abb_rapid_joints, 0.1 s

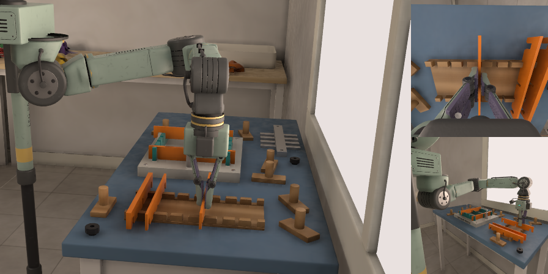R joints -24 99 86 106 -100 -91 8, 649 -241 51, 0 0 -100, -100 -1 0, 4. Torso joints 603. Base. Camera 728 -1208 468, -8 95 -29, 99 9 4
MoveAbsJ [-24.0,99.4,86.1,105.5,-100.1,-90.9,7.6], vmax, fine, tool0;
g_MoveTo 3.9;
Set_torso [603.3];
Set_base [0.0,0.0,0.0];

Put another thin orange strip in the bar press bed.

MoveAbsJ [-26.0,102.4,81.7,105.2,-104.1,-94.4,6.3], vmax, fine, tool0;
g_MoveTo 0.3;
Set_base [-0.2,0.1,0.0];
